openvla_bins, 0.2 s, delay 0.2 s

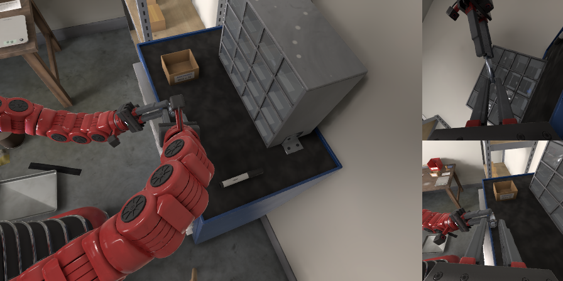R -95 -66 621, -24 -45 86, 97 -6 24, 24. L -124 -91 685, 91 -22 -34, 39 68 62, 12. Camera 699, 8 -43 -90

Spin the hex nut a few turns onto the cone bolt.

128 129 128 151 168 50 77 128 128 128 128 128 128 0
